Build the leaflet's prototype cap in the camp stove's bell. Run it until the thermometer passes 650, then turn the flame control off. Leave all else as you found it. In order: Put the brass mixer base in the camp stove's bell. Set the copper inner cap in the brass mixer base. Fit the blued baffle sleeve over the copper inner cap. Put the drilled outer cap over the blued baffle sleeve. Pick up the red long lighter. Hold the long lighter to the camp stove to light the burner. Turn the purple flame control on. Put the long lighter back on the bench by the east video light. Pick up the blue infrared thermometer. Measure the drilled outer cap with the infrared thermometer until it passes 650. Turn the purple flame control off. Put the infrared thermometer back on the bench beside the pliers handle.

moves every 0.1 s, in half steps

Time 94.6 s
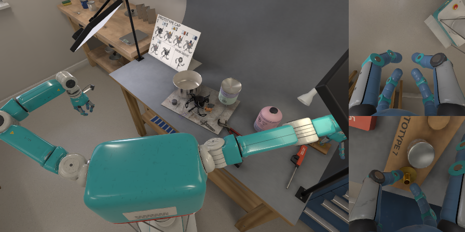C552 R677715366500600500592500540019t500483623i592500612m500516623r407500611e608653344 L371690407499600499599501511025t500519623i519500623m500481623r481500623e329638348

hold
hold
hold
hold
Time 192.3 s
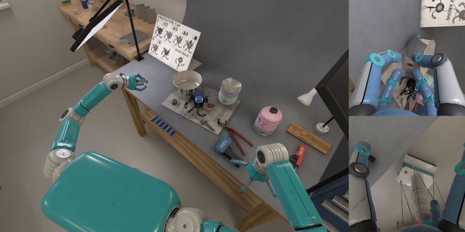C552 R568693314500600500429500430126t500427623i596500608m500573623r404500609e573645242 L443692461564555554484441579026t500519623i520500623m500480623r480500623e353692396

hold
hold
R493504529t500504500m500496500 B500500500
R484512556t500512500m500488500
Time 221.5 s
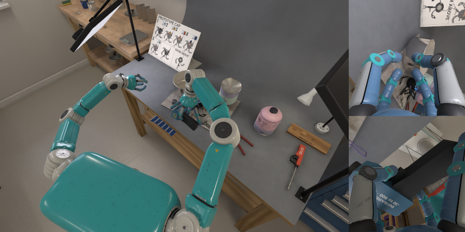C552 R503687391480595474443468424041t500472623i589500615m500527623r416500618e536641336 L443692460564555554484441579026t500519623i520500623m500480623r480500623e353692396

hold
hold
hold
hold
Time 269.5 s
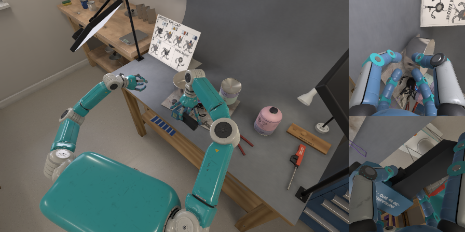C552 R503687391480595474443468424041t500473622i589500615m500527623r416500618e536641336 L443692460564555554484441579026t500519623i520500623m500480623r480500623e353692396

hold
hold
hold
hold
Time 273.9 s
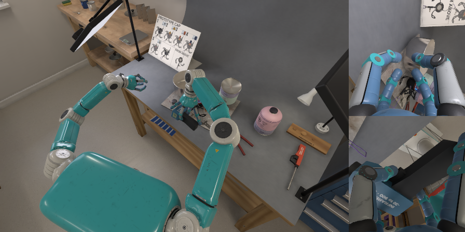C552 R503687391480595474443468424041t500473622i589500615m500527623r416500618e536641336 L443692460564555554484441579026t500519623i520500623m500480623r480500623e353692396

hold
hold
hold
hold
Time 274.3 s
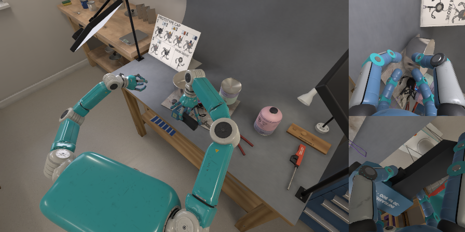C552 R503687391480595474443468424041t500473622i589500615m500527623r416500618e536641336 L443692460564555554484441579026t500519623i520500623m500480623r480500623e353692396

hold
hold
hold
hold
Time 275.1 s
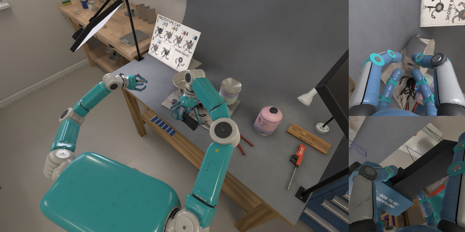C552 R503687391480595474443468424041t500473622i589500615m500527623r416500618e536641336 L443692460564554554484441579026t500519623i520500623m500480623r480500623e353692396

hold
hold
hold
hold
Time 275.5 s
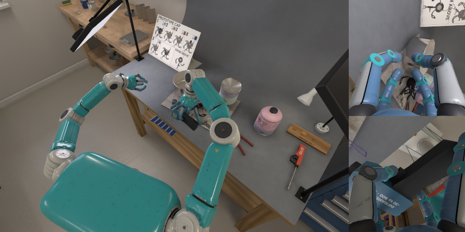C552 R503687391480595474443468424041t500473622i589500615m500527623r416500618e536641336 L443692460564555554484441579026t500519623i520500623m500480623r480500623e353692396

hold
hold
hold
hold
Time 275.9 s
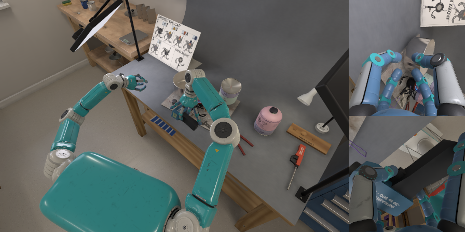C552 R503687391480595474443468424041t500473622i589500615m500527623r416500618e536641336 L443692460564555554484441579026t500519623i520500623m500480623r480500623e353692396

hold
hold
hold
hold
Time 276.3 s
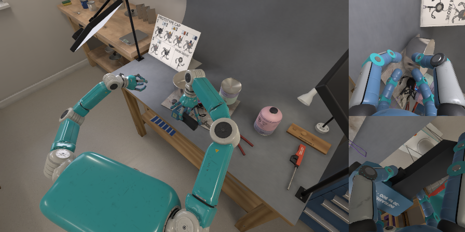C552 R503687391480595474443468424041t500473622i589500615m500527623r416500618e536641336 L443692460564555554484441579026t500519623i520500623m500480623r480500623e353692396

hold
hold
hold
hold
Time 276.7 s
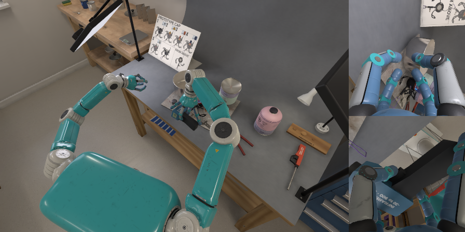C552 R503687391480595474443468424041t500473622i589500615m500527623r416500618e536641336 L443692460564555554484441579026t500519623i520500623m500480623r480500623e353692396

hold
hold
hold
hold
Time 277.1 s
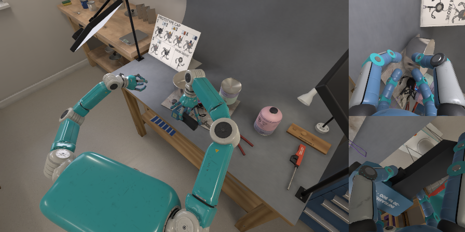C552 R503687391480595474443468424041t500473622i589500615m500527623r416500618e536641336 L443692460564555554484441579026t500519623i520500623m500480623r480500623e353692396

hold
hold
hold
hold
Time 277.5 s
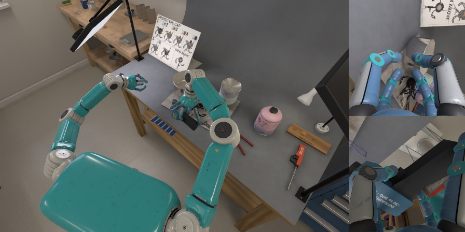C552 R503687391480595474443468424041t500473622i589500615m500527623r416500618e536641336 L443692460564555554484441579026t500519623i520500623m500480623r480500623e353692396

hold
hold
hold
hold
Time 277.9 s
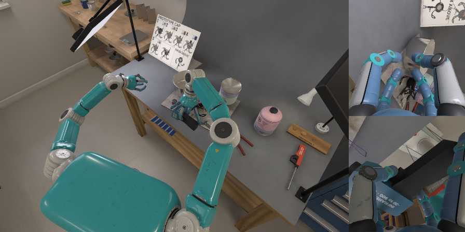C552 R503687391480595474443468424041t500473622i589500615m500527623r416500618e536641336 L443692460564555554484441579026t500519623i520500623m500480623r480500623e353692396

hold
hold
hold
hold
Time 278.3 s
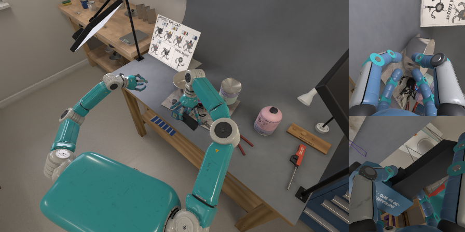C552 R503687391480595474443468424041t500473622i589500615m500527623r416500618e536641336 L443692460564555554484441579026t500519623i520500623m500480623r480500623e353692396

hold
hold
hold
hold
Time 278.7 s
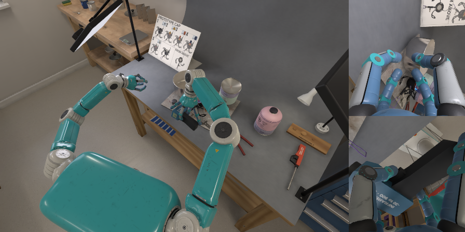C552 R503687391480595474443468424041t500473622i589500615m500527623r416500618e536641336 L443692460564555554484441579026t500519623i520500623m500480623r480500623e353692396

hold
hold
hold
hold
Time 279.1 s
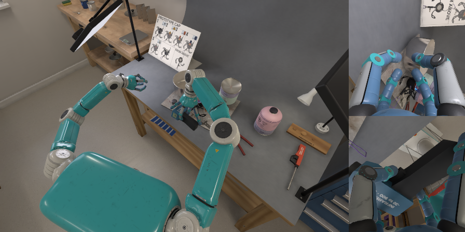C552 R503687391480595474443468424041t500473622i589500615m500527623r416500618e536641336 L443692460564554554484441579026t500519623i520500623m500480623r480500623e353692396

hold
hold
hold
hold
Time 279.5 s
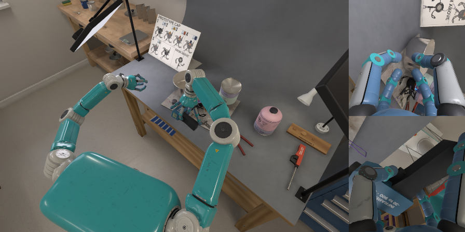C552 R503687391480595474443468424041t500473622i589500615m500527623r416500618e536641336 L443692460564555554484441579026t500519623i520500623m500480623r480500623e353692396

hold
hold
hold
hold
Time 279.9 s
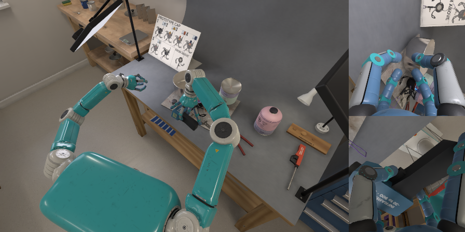C552 R503687391480595474443468424041t500473622i589500615m500527623r416500618e536641336 L443692460564555554484441579026t500519623i520500623m500480623r480500623e353692396

hold
hold
hold
hold
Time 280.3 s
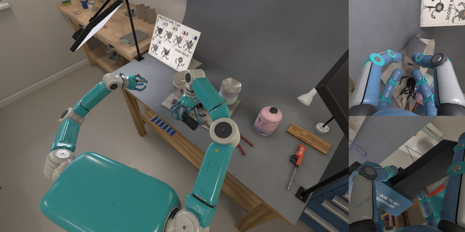C552 R503687391480595474443468424041t500473622i589500615m500527623r416500618e536641336 L443692460564555554484441579026t500519623i520500623m500480623r480500623e353692396

R522504483503500498500 L522502471
R547514469506502494500 L545508446501502502500
R567520456507504493500 L564512426
R573522451512504492500e577492442 L568514418503500501500
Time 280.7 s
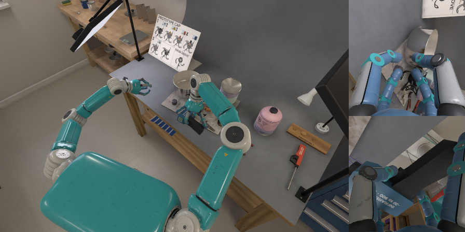C552 R512690386484596478441473424041t500473622i589500615m500527623r416500618e547641330 L451694451564555553485440579026t500519623i520500623m500480623r480500623e357695396

R577522449512502492500e574492434 L572514413503502501500
R578522448511502491500e565496435 L574512412502502503500
R578524451511504491500e559502434 L572514413502502503500
R578524451511504491500e553500431 L572516413
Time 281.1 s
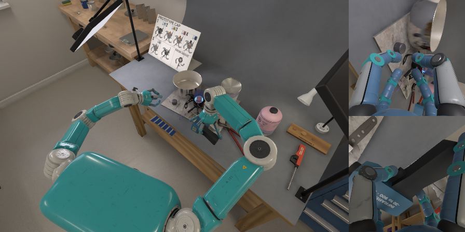C552 R530696375490599487438483423041t500473622i589500615m500527623r416500618e562640315 L467698432564555554487439578026t500519623i520500623m500480623r480500623e368699397

R577524449509502492500 L572514413501502502500
R577524449509502492500 L572514413504502502500
R577526449511504491500 L570520415
R573524451511504491500 L567526420501502502500
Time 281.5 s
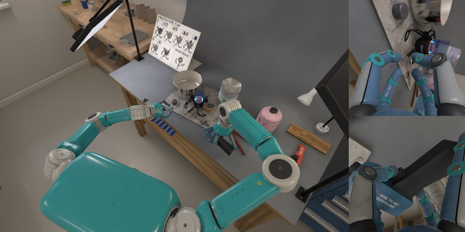C552 R547702365496600495435493424041t500473622i589500615m500527623r416500618e572642299 L483702413564554554488437577026t500519623i520500623m500480623r480500623e385703395

R562518459510502493500 L545538446501502502500
R548512468507502496500e515502454 L523546473
R527504482 L506532491
R507498496501500497500
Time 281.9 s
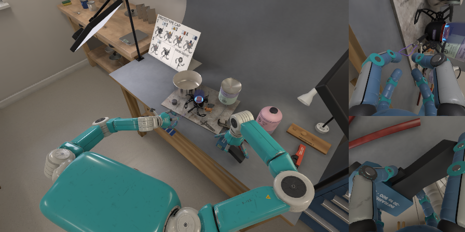C552 R558706358499600500434499425041t500473622i589500615m500527623r416500618e576643288 L490710405564554554489437577026t500519623i520500623m500480623r480500623e391708392

R499496498 L499500498
L499498498
L499498498
L505502504501500502500
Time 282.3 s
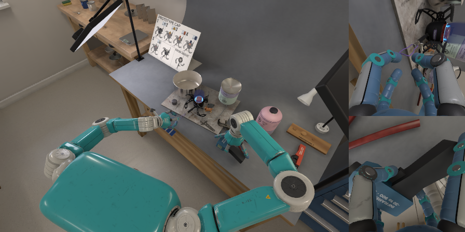C552 R558706358500600499434500425041t500473622i589500615m500527623r416500618e576643288 L490710405564554554489437577026t500519623i520500623m500480623r480500623e391708392

L511510509501498502500
L517514511503496501500
L518516512503494501500
L516512513
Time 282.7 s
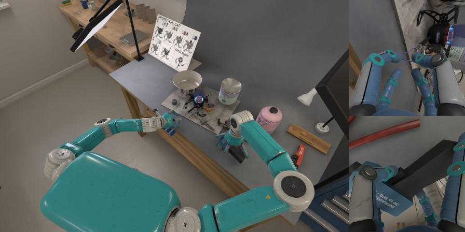C552 R558706358500600499434500425041t500473622i589500615m500527623r416500618e576643289 L493714408562554556488436576026t500519623i520500623m500480623r480500623e393709391

L514508510
L511506509
L510506508
L509504506
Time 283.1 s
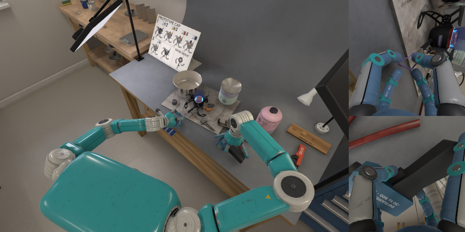C552 R558706358500600499434500425041t500473622i589500615m500527623r416500618e576643289 L496716411562554557488436575026t500519623i520500623m500480623r480500623e395709390

L506504506
hold
hold
hold
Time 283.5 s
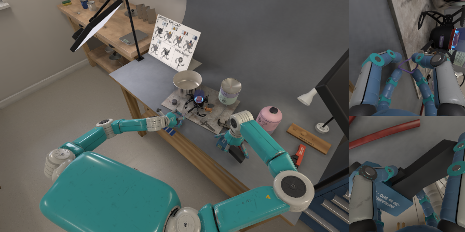C552 R558706358500600499434500425041t500473622i589500615m500527623r416500618e576643289 L497717412562554557488435575026t500519623i520500623m500480623r480500623e396709390

hold
hold
L498496497
hold
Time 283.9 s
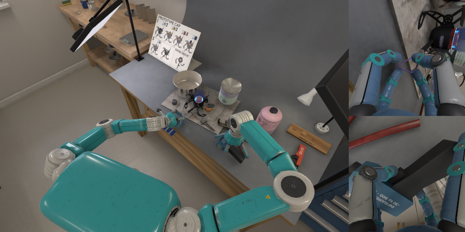C552 R558706358500600499434500425041t500473622i589500615m500527623r416500618e576643289 L497717411562554557488436575026t500519623i520500623m500480623r480500623e396709390

L499496498
hold
hold
Lt500495500i496500500m500504500r504500500
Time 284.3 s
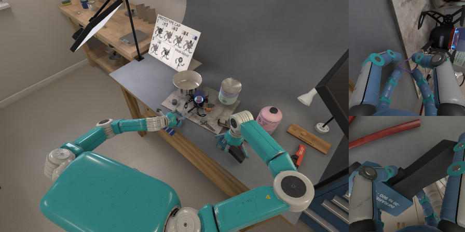C552 R558706358500600499434500425041t500473622i589500615m500527623r416500618e576643289 L497717411562554557488436575026t500519623i520500623m500480623r480500623e396709390

L502496499504504502500i495500500
L502496499524522522500t500495500i495500500m500505500r505500500
L500496500546540544500t500495500i495500500m500505500r505500500e491442533
L498496501556548552500t500495500i495500500m500505500r505500500
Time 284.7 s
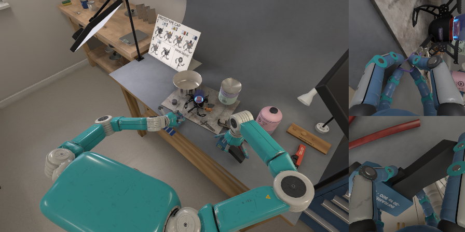C552 R558706358500600499434500425041t500473622i589500615m500527623r416500618e576643289 L497717412562555556511423563016t500514623i515500623m500484623r485500623e395703394

L497496499558550555500t500494500i494500500m500505500r505500500
L497496499558552555500t500494500i494500500m500506500r505500500
L497496499558552555500t500494500i494500500m500506500r505500500e497426521
L497496499557552553500t500494499i494500499m500507499r505500500
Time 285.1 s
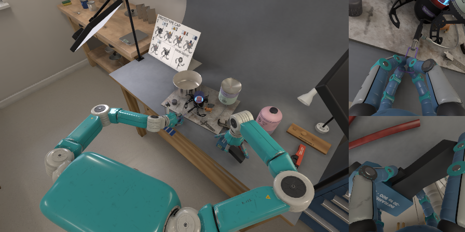C552 R558706358500600499434500425041t500473622i589500615m500527623r416500618e576643289 L497717412562555557555419519007t500508624i510500624m500488624r489500623e394688399

L499496498559552552500i498500499m500508499r506500500
L499496498558552555500m500509498r506500499
L500496500558552555500t500495497i491500496m500509495r506500496e516426502
L500494500558552555500t500491495i486500493m500512492r511500493
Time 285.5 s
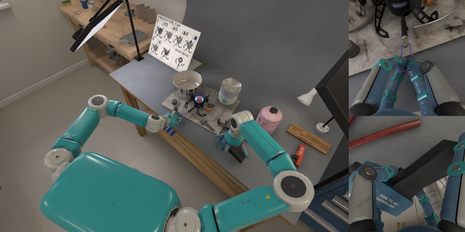C552 R558706358500600499434500425041t500473622i589500615m500527623r416500618e576643288 L497717412562555557579459454000t500506624i509500624m500492625r492500625e396672401

L499494498558552555500t500492496i488500495m500509494r509500494
L499496498558552555500t500494497i491500496m500507496r508500496
Re500500500 L499496498557550553500t500494497e523434487
L499494498558552555500t500493496i490500494m500509495r507500496
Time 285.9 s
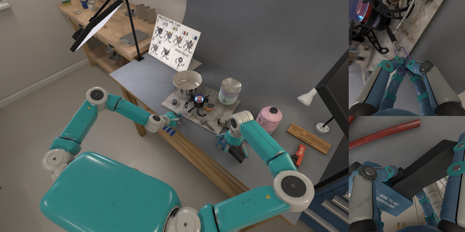C552 R558706358500600499434500425041t500473622i589500615m500527623r416500618e576643289 L497717412562555557558517420000t500505624i508500624m500493623r494500623e400658399

L499494498558552555500t500492496i488500494m500510495r509500495
L499496498558552555500i487500493m500511494
L499496498558550555500t500492495r510500495e537440468
L498494497558550555500t500491495
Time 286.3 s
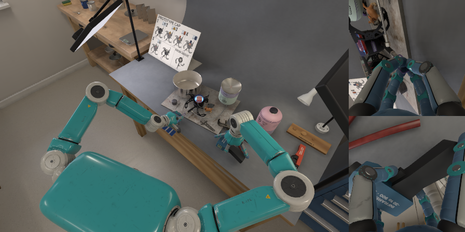C552 R558706358500600499434500425041t500473622i589500615m500527623r416500618e576643289 L497717412562555557507568427000t500504624i507500624m500493623r494500623e406645393

L499494498558552555500
L499496498558552555500e540448456
L499494498560552554500e533462463
L499494498558550555500r509500494e515484483
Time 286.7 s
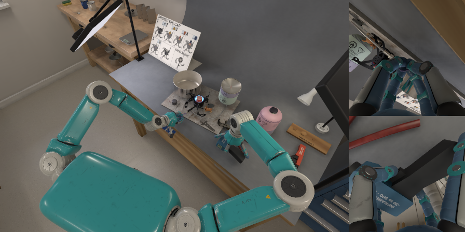C552 R558706358500600499434500425041t500473622i589500615m500527623r416500618e576643289 L497717412562554557453584471000t500504624i508500624m500493623r495500623e414634385

L499496498558550555500e500500500
L499496498558552555500i486500492m500512493r510500494e498500501
L498496497553548551500e497500502
L501496497536530532500e498504504
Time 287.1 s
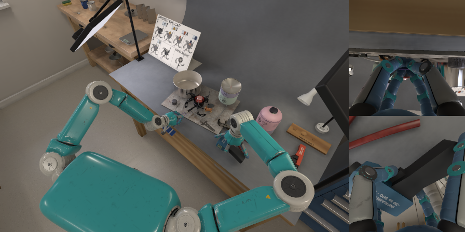C552 R558706358500600499434500425041t500473622i589500615m500527623r416500618e576643289 L497717412562555556424559527000t500505624i507500624m500493623r494500623e414634385

L499498498t500490494m500512493
Lt500489493i485500491m500513492r512500493
Lt500488493i484500490m500514492r513500492
Li484500491
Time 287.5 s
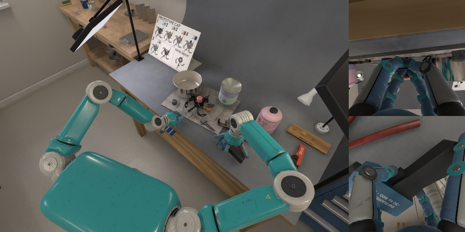C552 R558706358500600499434500425041t500473622i589500615m500527623r416500618e576643289 L497717412562554557422553534000t500505624i507500624m500493623r494500623e414635386

Rt500516493m500476489 Lt500495496i491500494m500507495r506500495
Lt500506499i503500498m500496499r495500499
L499496498t500513499i512500499m500488500r487500500
Lt500514500i512500500m500487501r487500502
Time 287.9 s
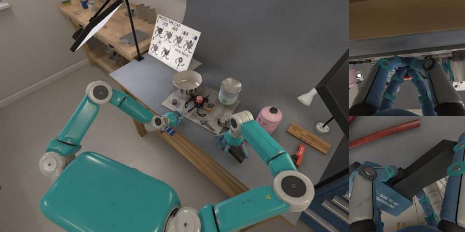C552 R558706358500600499434500425041t500472622i589500615m500527623r416500618e576643289 L497717412562554557422553534007t500511623i510500622m500491622r491500622e414635386

Lt500512499m500488501r490500502
hold
Lt500501500m500497500
R499498498 Lt500498500m500500501r499500500
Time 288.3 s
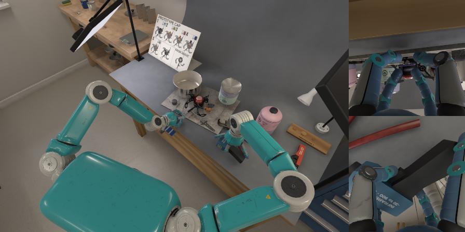C552 R558706358500600499434500425041t500472622i589500615m500527623r416500618e576643289 L497717412562554557422553534030t500522623i519500623m500479623r481500623e414635386

R499504498503500501500 L492496491
R499514498 L483494482m500501500
R501516497 L476482475
R499516498 L471464474t500504501i505500500m500496500r495500500
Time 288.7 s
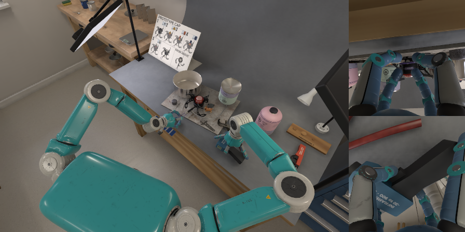C552 R558709358500600500434500425041t500472622i589500615m500527623r416500618e576644288 L494715409562554557423553534026t500520623i520500623m500480623r481500623e412632385

R499516498 L471444471t500512501i512500500m500488500r488500500
R499514498 L476426468t500511500
R499512498 L488416460
R499512498 L499416455
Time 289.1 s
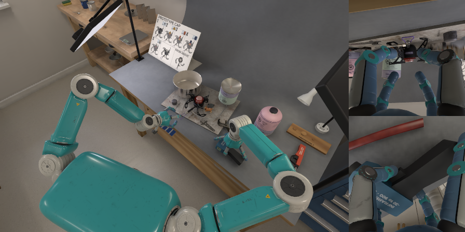C552 R558713358500600500434500425041t500472622i589500615m500527623r416500618e577645289 L490701402562554557423553534047t500531623i530500623m500470623r470500623e406619380

R501512497 L505430461e493444450
R499508498 L503446469
L502470482
L500486493
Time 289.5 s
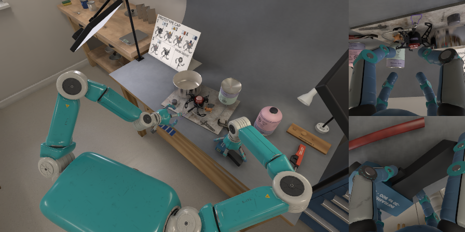C552 R558716358500600500434500425041t500472622i589500615m500527623r416500618e577646289 L490690395562554557422553534050t500532623i531500623m500468623r469500623e404610371

hold
hold
hold
R499498498
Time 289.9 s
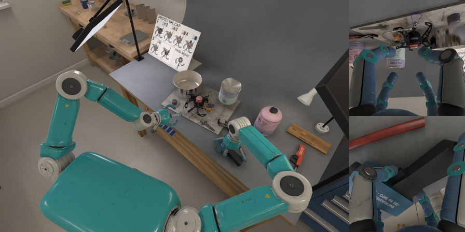C552 R558716358500600500434500425041t500472622i589500615m500527623r416500618e577646289 L490689395562554557422553534050t500532623i532500623m500468623r469500623e404610371

R499500498
R501502497
R499502498
R499502498
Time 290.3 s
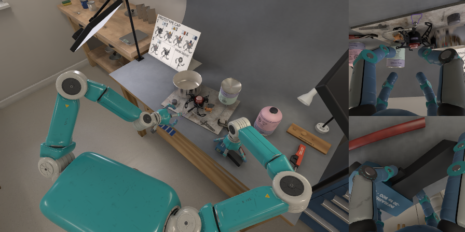C552 R558717358500600501434500425041t500472622i589500615m500527623r416500618e577647289 L490689395562554557422553534050t500532623i532500623m500468623r469500623e404610371

R499504498
R499504498
R499494498
R501492497
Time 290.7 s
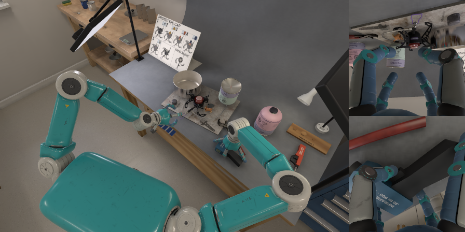C552 R557717358500600500434500425041t500472622i590500614m500527623r416500618e577647290 L490689395562554557422553534050t500532623i532500623m500468623r469500623e404610371

hold
hold
hold
hold
